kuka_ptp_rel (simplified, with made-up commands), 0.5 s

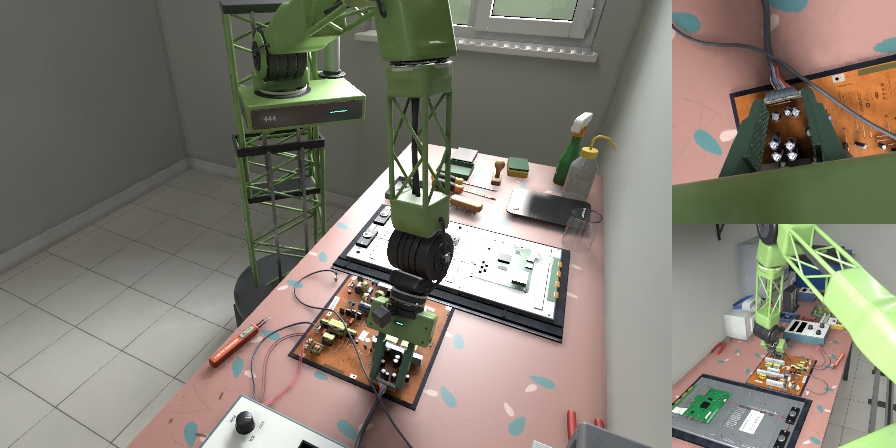R joints -6 64 104 -112 27 160, 928 -14 813, 39 -38 -84, -70 -72 0, 37. Torso joints 816. Base. Camera 1366 -247 1468, -80 25 -55, 30 95 0

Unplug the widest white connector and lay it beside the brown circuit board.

PTP_REL {A1 0.02, A2 -0.38, A3 0.19, A4 0.31, A5 -0.08, A6 -0.37}
GRIP(0.8)
